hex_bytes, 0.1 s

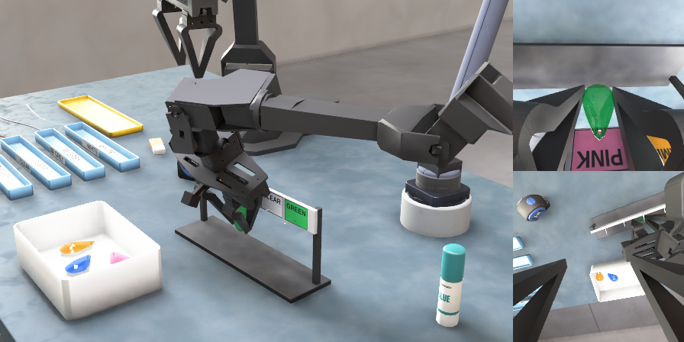R -95 239 950, -2 100 3, 41 3 -91, 66. L -26 432 870, 27 91 32, -63 -9 77, 28. Camera 1292, 0 38 92, 100 1 0

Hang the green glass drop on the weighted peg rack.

80080080080080080000083B7F87D97EB8087F0A3B
